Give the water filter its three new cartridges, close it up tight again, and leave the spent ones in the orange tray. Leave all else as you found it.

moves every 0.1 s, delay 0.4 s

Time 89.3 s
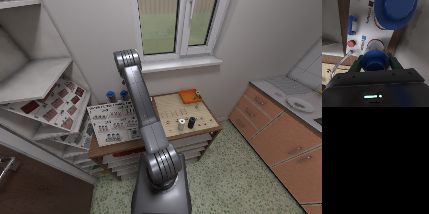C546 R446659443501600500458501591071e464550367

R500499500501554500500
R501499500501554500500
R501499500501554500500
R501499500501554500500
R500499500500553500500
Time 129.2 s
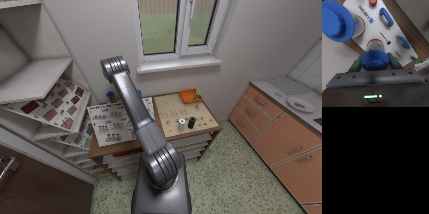C546 R418658440500600500452500412071e450557364

R501498499501446500500
R501498499501446500500
R501498499500447500500
R501498499500447500500
R501498499500446500500
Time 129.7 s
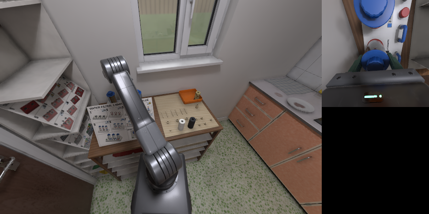C546 R418658440500600500527500404071e450557363

R501498499500446501500
R501498499500447501500
R501498498500447501500
R501498498500446501500
R501498498500446500500
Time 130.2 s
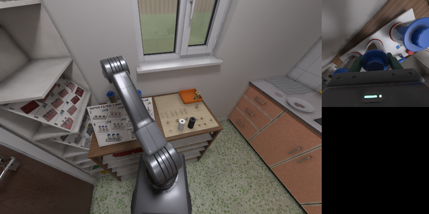C546 R418658440500600500598500482071e450557364

R502498498500447500500
R502498499500447500500
R502498499499446500500
R502498499499446500500
R502498499499447500500
